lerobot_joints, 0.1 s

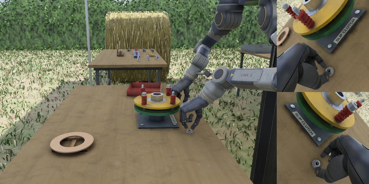R joints 77 52 -140 124 -1 -59 61, 318 -116 30, 0 0 -100, 94 35 0, 14, tips 15 26 124, 15 68 126, 7 44 72, -10 41 65, -22 39 59. L joints 81 52 -139 123 1 -56 57, 327 128 28, 0 0 -100, -94 34 0, 2, tips 16 -35 122, 16 -61 123, 6 -43 72, -10 -40 64, -21 -39 58. Torso joints 641. Base. Camera 551 992 424, -2 -96 -28, -100 3 -1
{"right_j1.pos": 77.1, "right_j2.pos": 52.3, "right_j3.pos": -139.9, "right_j4.pos": 123.7, "right_j5.pos": -1.5, "right_j6.pos": -59.0, "right_j7.pos": 61.3, "right_grip.pos": 15, "right_thumb_x.pos": 15.0, "right_thumb_y.pos": 26.5, "right_thumb_z.pos": 124.3, "right_index_x.pos": 15.1, "right_index_y.pos": 68.1, "right_index_z.pos": 125.5, "right_middle_x.pos": 6.6, "right_middle_y.pos": 43.7, "right_middle_z.pos": 71.5, "right_ring_x.pos": -9.9, "right_ring_y.pos": 41.3, "right_ring_z.pos": 64.7, "right_little_x.pos": -21.8, "right_little_y.pos": 39.5, "right_little_z.pos": 58.5, "left_j1.pos": 80.8, "left_j2.pos": 52.4, "left_j3.pos": -138.9, "left_j4.pos": 122.6, "left_j5.pos": 0.9, "left_j6.pos": -56.2, "left_j7.pos": 57.3, "left_grip.pos": 3, "left_thumb_x.pos": 15.7, "left_thumb_y.pos": -34.6, "left_thumb_z.pos": 122.3, "left_index_x.pos": 16.3, "left_index_y.pos": -60.8, "left_index_z.pos": 123.0, "left_middle_x.pos": 6.5, "left_middle_y.pos": -43.3, "left_middle_z.pos": 71.6, "left_ring_x.pos": -9.8, "left_ring_y.pos": -40.4, "left_ring_z.pos": 63.6, "left_little_x.pos": -21.3, "left_little_y.pos": -39.2, "left_little_z.pos": 57.6, "t1.pos": 641.3, "forward.pos": 0.0, "left.pos": 0.0, "turn_left.pos": 0.0}

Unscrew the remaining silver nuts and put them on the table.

{"right_j1.pos": 75.1, "right_j2.pos": 54.4, "right_j3.pos": -133.5, "right_j4.pos": 130.6, "right_j5.pos": 5.1, "right_j6.pos": -65.6, "right_j7.pos": 58.5, "right_grip.pos": 15, "right_thumb_x.pos": 15.5, "right_thumb_y.pos": 26.5, "right_thumb_z.pos": 124.3, "right_index_x.pos": 15.1, "right_index_y.pos": 67.7, "right_index_z.pos": 125.5, "right_middle_x.pos": 6.6, "right_middle_y.pos": 43.8, "right_middle_z.pos": 73.1, "right_ring_x.pos": -9.9, "right_ring_y.pos": 40.3, "right_ring_z.pos": 65.3, "right_little_x.pos": -20.8, "right_little_y.pos": 39.5, "right_little_z.pos": 59.4, "left_j1.pos": 78.9, "left_j2.pos": 54.6, "left_j3.pos": -133.0, "left_j4.pos": 129.2, "left_j5.pos": 6.9, "left_j6.pos": -62.3, "left_j7.pos": 55.2, "left_grip.pos": 7, "left_thumb_x.pos": 15.7, "left_thumb_y.pos": -26.6, "left_thumb_z.pos": 124.3, "left_index_x.pos": 15.3, "left_index_y.pos": -66.8, "left_index_z.pos": 125.0, "left_middle_x.pos": 6.2, "left_middle_y.pos": -43.2, "left_middle_z.pos": 71.2, "left_ring_x.pos": -9.8, "left_ring_y.pos": -40.1, "left_ring_z.pos": 62.0, "left_little_x.pos": -20.3, "left_little_y.pos": -39.2, "left_little_z.pos": 57.6, "t1.pos": 641.4, "forward.pos": 0.0, "left.pos": 0.1, "turn_left.pos": 0.0}
